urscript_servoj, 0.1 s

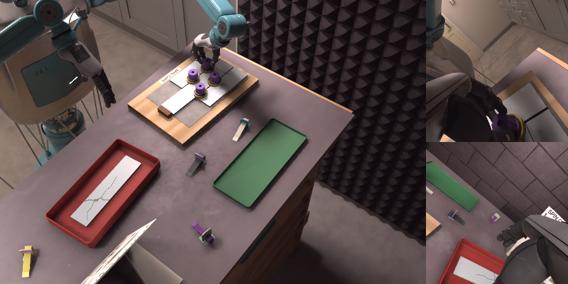R joints 129 18 -80 96 -98 98 -103, 508 -27 250, 0 0 -100, 100 0 0, 96, tips 15 -12 123, 21 106 124, 4 106 125. L joints 121 45 -119 64 127 -116 -150, 484 383 65, -1 0 -100, 98 21 -1, 23, tips 15 -28 124, 24 -65 125, 6 -66 125. Torso joints 225. Base. Camera 1367 -392 1130, -46 41 -79, 69 72 -3
servoj([2.2507, 0.3083, -1.3977, 1.6739, -1.7180, 1.7066, -1.7998]) # right
rq_move(0) # right
set_thumb([0.015, -0.012, 0.123]) # right
set_index([0.021, 0.106, 0.124]) # right
set_middle([0.004, 0.106, 0.125]) # right
servoj([2.1111, 0.7787, -2.0853, 1.1213, 2.2169, -2.0175, -2.6223]) # left
rq_move(194) # left
set_thumb([0.015, -0.028, 0.124]) # left
set_index([0.024, -0.065, 0.125]) # left
set_middle([0.006, -0.066, 0.125]) # left
set_torso([0.225])
set_base([0.000, 0.000, 0.0000])

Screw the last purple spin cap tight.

servoj([2.2505, 0.3081, -1.3980, 1.6731, -1.7182, 1.7063, -1.8004]) # right
servoj([2.1072, 0.7982, -2.0738, 1.1131, 2.2516, -1.9913, -2.5256]) # left
rq_move(190) # left
set_thumb([0.015, -0.027, 0.124]) # left
set_index([0.023, -0.067, 0.125]) # left
set_middle([0.006, -0.067, 0.125]) # left
set_base([0.000, 0.000, -0.0001])
